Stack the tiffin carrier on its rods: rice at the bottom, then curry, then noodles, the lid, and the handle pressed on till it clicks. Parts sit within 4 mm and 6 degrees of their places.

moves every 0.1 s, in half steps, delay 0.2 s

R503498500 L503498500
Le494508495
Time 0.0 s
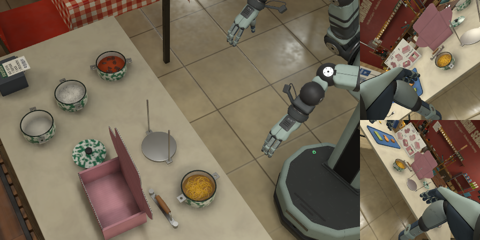C555 R561811561500600500424500435080t513490603i518589604m503590605r489590602e628745546 L579822459500600500576500565080t513510603i518411604m503411605r489410602e666765468

Le489516485
Le486524480
Le486526480
L504498501e486526483
L504498501e488522490
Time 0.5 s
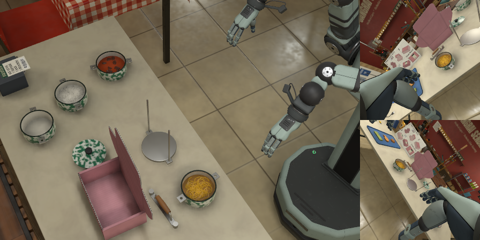C555 R561811561500600500424500435080t513490603i518589604m503590605r489590602e627745546 L579822459500600500576500565080t513510603i518411604m503411605r489410602e664769464

hold
hold
hold
B500498502
B498493506
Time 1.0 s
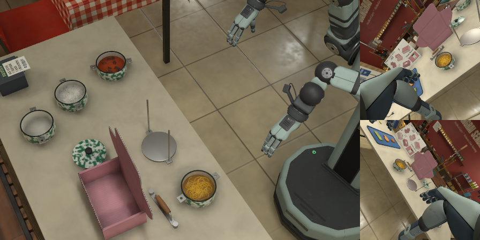C555 R561811561500600500424500435080t513490603i518589604m503590605r489590602e627745546 L579822459500600500576500565080t513510603i518411604m503411605r489410602e662771463

B497486511
B496478516
B494471521
B493465526
R502500504 B492460531
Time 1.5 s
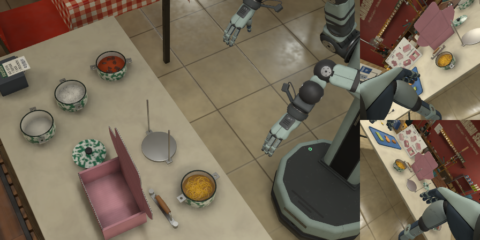C555 R554811562500600500428500431080t513490603i518589604m503590605r489590602e622745551 L579822462500600500571500570080t513510603i518411604m503411605r489410602e661771470

B492455535
B491450538
B490447541
B490444543
B490442545
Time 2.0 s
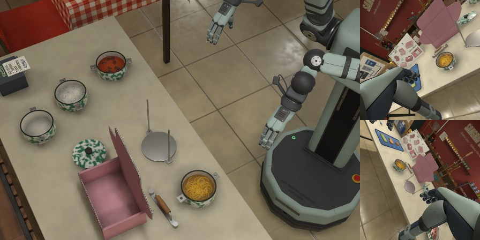C555 R539811564500600500438500422080t513490603i518589604m503590605r489590602e606745562 L576822468500600500562500579080t513510603i518411604m503411605r489410602e656771487

B490440545
B489440546
B489441545
B490443544
B490445543
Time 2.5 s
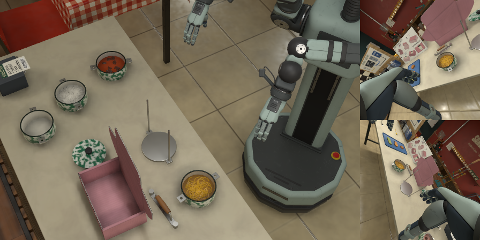C555 R517811564501600500452500412080t513490603i518589604m503590605r489590602e584745574 L570822475500600500547500588080t513510603i518411604m503411605r489410602e647771509

B491449539
B491453535
B492457533
B493463529
B494468524
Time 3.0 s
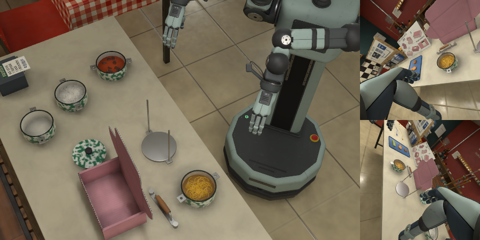C555 R499811561501600500466500406080t513490603i518589604m503590605r489590602e565745580 L565822481500600500534500594080t513510603i518411604m503411605r489410602e636771525

B495476519
B496482514
B498489508
hold
hold
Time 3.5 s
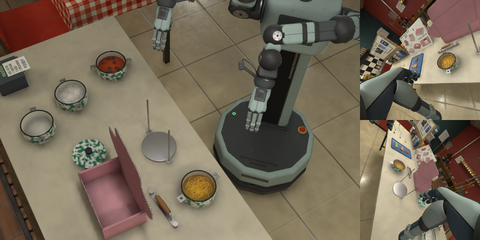C555 R491811558500600500472500404080t513490603i518589604m503590605r489590602e556745582 L563822483500600500527500596080t513510603i518411604m503411605r489410602e631771532

hold
hold
hold
hold
hold
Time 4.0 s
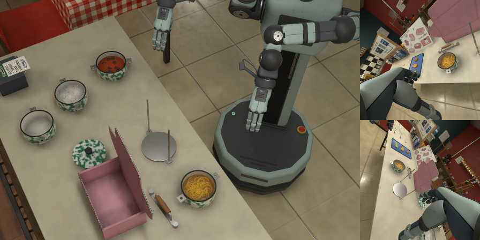C555 R492811558500600500472500404080t513490603i518589604m503590605r489590602e555745582 L563822483500600500527500596080t513510603i518411604m503411605r489410602e630771532

hold
R502500501 L508500499499500502500
R484512500497508503500t500503501i500497501m500496500r500496500 L525502495493500502500
R464528498495518506500t500507501i500493501m500493500r500493500 L544506488483500504500e554478483
R447540497492524509500t500510501i500490501m500490500r500490500 L565510480476500506500e576464486
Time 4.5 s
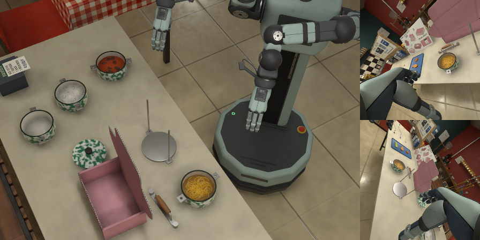C555 R490812558499600499470499405080t513490603i518589604m503589605r489589602e554746581 L565822482499600498527503596080t513510603i518411604m503411605r489410602e633771530

R434550496490528512500t500511500i500489500m500489500r500489500 L583514477474500509500e588472481
R430554495488532514500t500511500i500490500m500489500r500489500 L588516478471500509500
R429554494490534512500t500511500i500489500m500488500r500489500 L583516477471502509500
R427554496490532512500t500512500i500489500m500488500r500489500 L568512479476502506500
R427554496488532514500t500512500i500489500m500488500r500489500 L550510488483500504500
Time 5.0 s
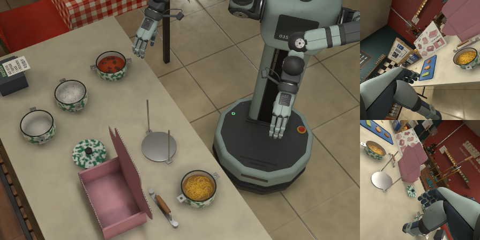C555 R471826556489599492445487417054t513506605i518572606m503573605r490573602e544752574 L585826475492596472526530592080t513510603i518411604m503411605r489410602e656764525

R426556494490532515500t500511500i500489500m500489500r500488500 L528504495490500502500
R427556493490532515500t500509500i500495500m500495500r500495500
R429554494488532514500t500503500i500494500m500495500r500495500
R429554494490532512500t500503500m500497500r500497500 L502500501
R430552492490532512500t500503499i500496499e470564458
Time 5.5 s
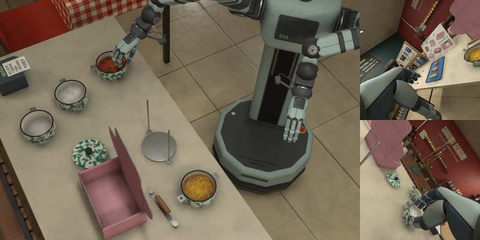C555 R449842554474596489425472439027t513520605i518560606m503560605r490560602e532763566 L592827472490593464526538589080t513510603i518411604m503411605r489410602e662764524

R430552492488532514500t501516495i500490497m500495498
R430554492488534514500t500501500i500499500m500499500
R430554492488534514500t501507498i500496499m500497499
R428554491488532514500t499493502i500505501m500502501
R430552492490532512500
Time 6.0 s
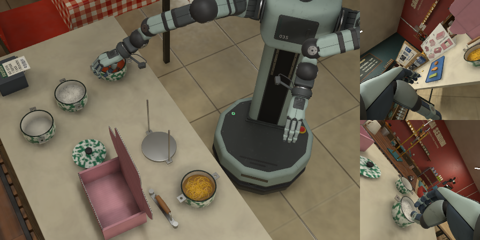C555 R426859552458590490414457471014t513527603i518552604m503555605r490557602e522781558 L592827472490593464526538589080t513510603i518411604m503411605r489410602e662764524

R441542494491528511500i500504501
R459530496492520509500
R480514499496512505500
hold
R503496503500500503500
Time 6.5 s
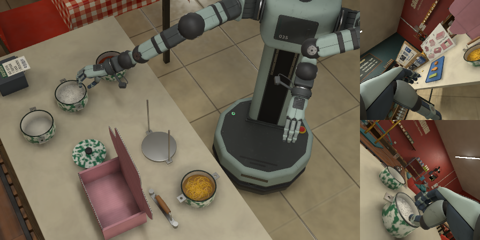C555 R414868551451587494414451489022t512522604i518557605m503557605r490557602e515796558 L592828472490593464526537589080t513510603i518411604m503411605r489410602e662764525

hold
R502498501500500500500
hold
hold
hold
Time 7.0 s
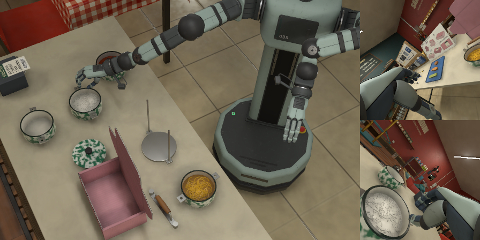C555 R414868551450587494414450489022t512522604i518557605m503557605r490557602e515796558 L592827472490593464526538589080t513510603i518411604m503411605r489410602e662764525

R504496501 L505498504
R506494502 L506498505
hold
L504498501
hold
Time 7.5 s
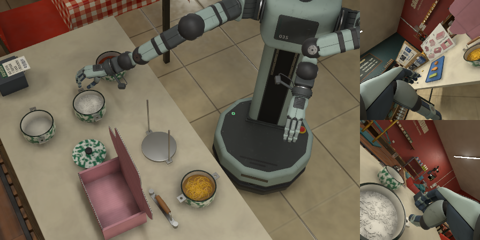C555 R414867551450587494414450489022t512522604i518557605m503557605r490557602e515796558 L592827473490593464526538589080t513510603i518411604m503411605r489410602e662764525

hold
R525496487
R548496472
R569494457500502500500
R579496452e555488460
R569496457500502500500
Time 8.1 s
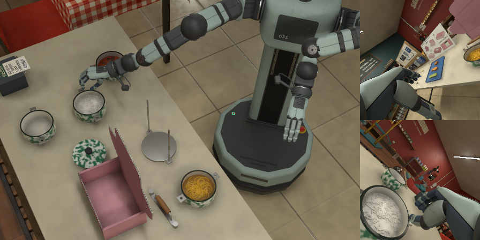C555 R420867547450587494414450490022t512522604i518557605m503557605r490557602e521792553 L592827472490593464526538589080t513510603i518411604m503411605r489410602e663764525

R553498469
R527498487
hold
hold
R502498501
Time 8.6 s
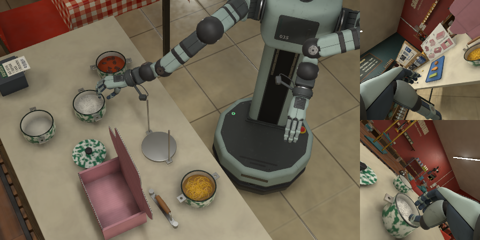C555 R434867538450587494414450491022t512522604i518557605m503557605r490557602e530790548 L592827472490593464526537589080t513510603i518411604m503411605r489410602e662764525

hold
hold
R500516500502502501500
R500534500502504501500
R500544500
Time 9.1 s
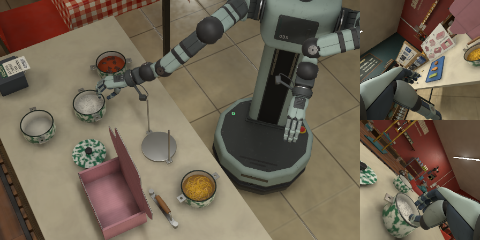C555 R434867538450587495414450491022t512522604i518557605m503557605r490557602e529792548 L592827472490593464526538589080t513510603i518411604m503411605r489410602e662764525

R502544501t500502500i500499500m500498500r500498500
R503536503t500505500i500495500m500495500r500495500
R503524503r500495500
R503512503t500504500i500495500m500495500r500495500
Rt500504500i500495500m500495500r500495500
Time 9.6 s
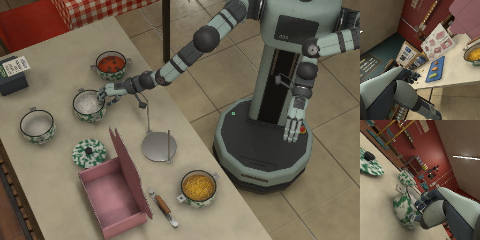C555 R433879538450587496414450492015t512526604i518553605m503553605r490553602e527801547 L592827472490593464526537589080t513510603i518411604m503411605r489410602e662764525

Ri500495500m500495500r500499500
Rt500504500i500495500m500495500
Rt500504500i500496500m500495500
Rt500504500i500500499m500495500
Rt500504500m500495499
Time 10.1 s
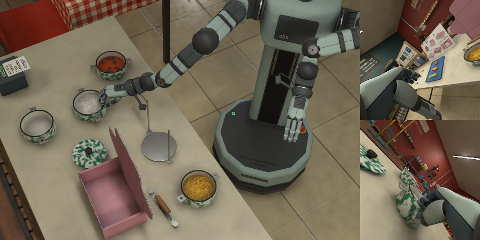C555 R433880538450586496414450492005t512530604i518548606m503547606r489552603e527801547 L592827472490593464526538589080t513510603i518411604m503411605r489410602e662764525

Rt502517493i499488495m500495497r500497499
Rt505532481i498478490m501490493r500494498
Rt505532480i498478490m501489493
R502494501i498479490m501488493r501494498
R503478500t504530482
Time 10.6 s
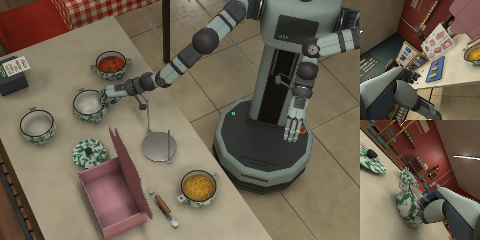C555 R433880538450587496414450492000t513534604i518546605m504545605r489550602e527801547 L592827472490593464526538589080t513510603i518411604m503411605r489410602e662764525

R506460500
R517446502t505535477i497477488m501488493
R533438505500498503500t506538473i497475486m501487492r500495498
R550430506500496503500t507541468i497473484m501486491r500494498
R563422504500496503500i497473483
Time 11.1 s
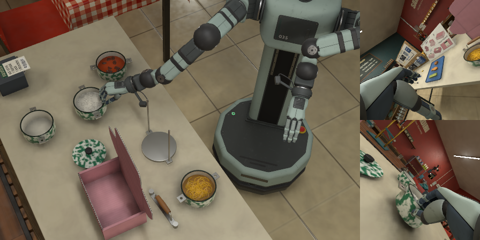C555 R436872538451587496413451492000t513534603i518545605m503544605r490549602e531792547 L592827472490593464526537589080t513510603i518411604m503411605r489410602e663764525

R566416504500496503500e566432504
R566416504t507540469m501485491r501494498
R568418501499496502500
R568420495
R567418489502496501500
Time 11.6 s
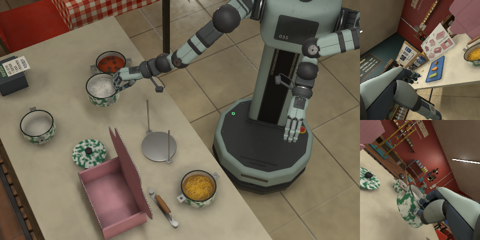C555 R452851538450587494414450489000t514535603i518545605m504543605r490548602e548771550 L592827472490593464526537589080t513510603i518411604m503411605r489410602e662764525

R570418483502496501500e571446537
R569422478500496503500e552442553
R569424472500496503500e544448559
R567428465e537458555
R568430458499496502500e527466552
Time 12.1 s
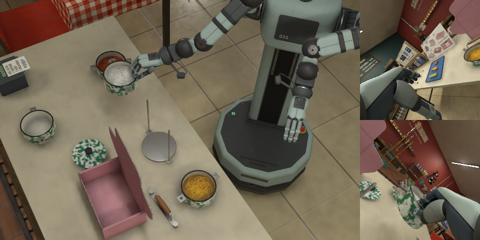C555 R471831534451587492415450486000t514535603i518545605m503543605r490547602e565755564 L592827472490593464526537589080t513510603i518411604m503411605r489410602e662764525

R568442448499494502500t505539470e520478535
R566456438e517492514
R563474427502496501500e502506491
R558492420499496502500e488516474
R551512420499496502500e491528455
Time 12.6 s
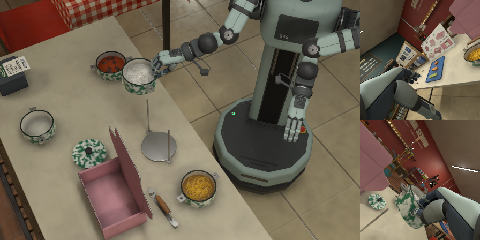C555 R489816519451587490415450483000t514535603i518545605m503543605r490547601e570749572 L592827472490593464526538589080t513510603i518411604m503411605r489410602e662764525

R544524422500496500500e487536444
R535524432e491536450
R524516454499498502500
R514506478
hold
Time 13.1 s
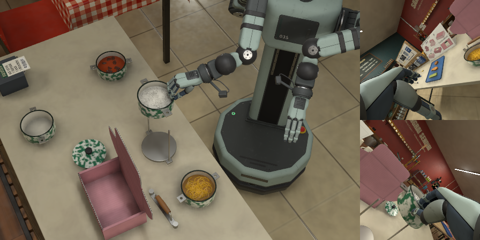C555 R500821498452587489415451480000t514535603i518545605m503543605r490547602e568757561 L592828472490593464526537589080t513510603i518411604m503411605r489410602e662764525

hold
hold
hold
hold
Rt504539470m501486490
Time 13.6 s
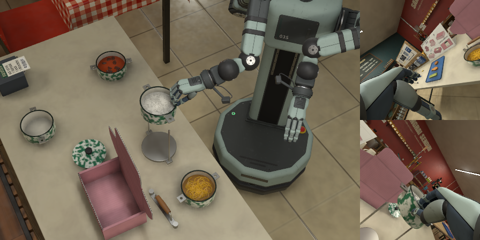C555 R501822496452587488416450480000t514535603i518545605m503543605r490547602e568757560 L592827472490593464526538589080t513510603i518411604m503411605r489410602e662764525

hold
R500496506
hold
hold
hold
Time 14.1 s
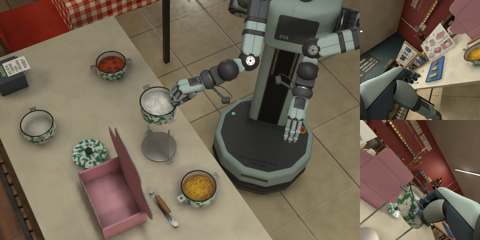C555 R501822496452587488416450480000t514535603i518545605m504543605r490547602e568757560 L592827472490593464526538589080t513510603i518411604m503411605r489410602e662764525

R499518504500500500500
R498540506500502497500
R498556506501502496500
R499558504500500497500
R500546503
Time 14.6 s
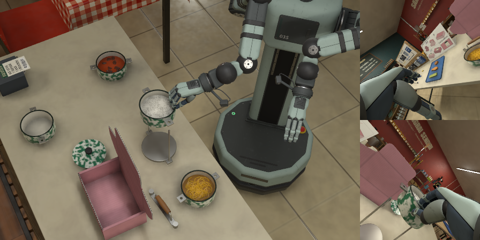C555 R500830497454588489414453480000t514535603i518545605m504543605r490547602e566760557 L592827472490593464526538589080t513510603i518411604m503411605r489410602e662764525

R502532504
R503526505
R503522503
R500514503t503539471
hold
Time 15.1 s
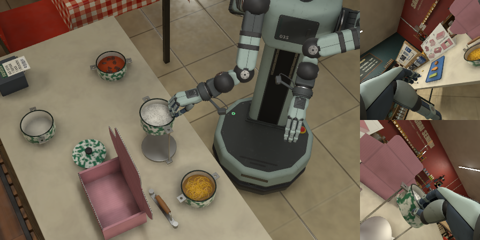C555 R500841497455588489414453480000t514535603i518545605m504543605r490547602e564765552 L592827472490593464526538589080t513510603i518411604m503411605r489410602e662764525

R502496504
hold
hold
hold
R500520503
R500546503500500500500
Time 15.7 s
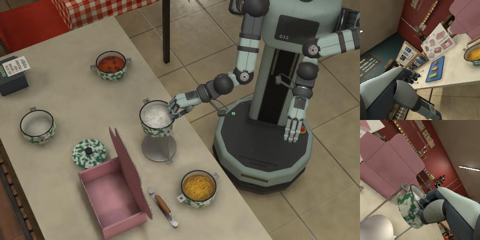C555 R500842497455588489414453480000t513535603i518545605m504543605r490547602e564765552 L592827472490593464526537589080t513510603i518411604m503411605r489410602e662764525

R502572504
R500586503498502499500
R502594504
R502590504498500499500
R502574504
